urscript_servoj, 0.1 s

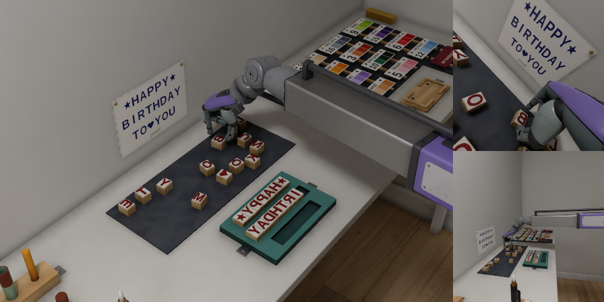R joints 1 87 291 14 -53 -24, 922 31 845, 0 0 -100, 95 30 0, 18, tips 15 22 122, 15 73 123, 6 36 86, -9 31 78, -18 32 70. Torso joints 584. Base. Camera 38 776 1743, 58 -51 -64, -67 -74 -2
servoj([0.0221, 1.5237, 0.291, 0.2467, -0.9226, -0.4188])
rq_move(207)
set_thumb([0.015, 0.022, 0.122])
set_index([0.015, 0.073, 0.123])
set_middle([0.006, 0.036, 0.086])
set_ring([-0.009, 0.031, 0.078])
set_little([-0.018, 0.032, 0.070])
set_torso([0.584])
set_base([0.000, 0.000, 0.0000])

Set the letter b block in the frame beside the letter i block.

servoj([0.0210, 1.5046, 0.291, 0.2408, -0.9002, -0.4078])
rq_move(209)
set_thumb([0.016, 0.021, 0.122])
set_index([0.016, 0.073, 0.123])
set_middle([0.007, 0.036, 0.086])
set_ring([-0.008, 0.031, 0.078])
